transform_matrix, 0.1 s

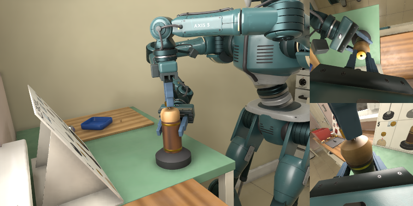R 559 54 958, 75 61 -27, 63 -77 -1, 56. L 546 43 1047, -1 0 -100, 47 88 0, 26. Base. Camera 966 655 1247, -50 -83 -26, -84 53 -9
right matrix: 0.213 0.632 0.745 0.559 0.161 -0.775 0.611 0.054 0.964 -0.010 -0.267 0.958; gripper: 0.056
left matrix: -0.880 0.474 -0.010 0.546 0.474 0.880 0.002 0.043 0.010 -0.003 -1.000 1.047; gripper: 0.026
base: 0.000 0.000 0.000

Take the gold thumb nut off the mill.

right matrix: 0.213 0.632 0.745 0.559 0.160 -0.775 0.611 0.054 0.964 -0.011 -0.266 0.958; gripper: 0.040
left matrix: -1.000 -0.029 -0.010 0.548 -0.029 1.000 -0.003 0.042 0.010 -0.003 -1.000 1.050; gripper: 0.012
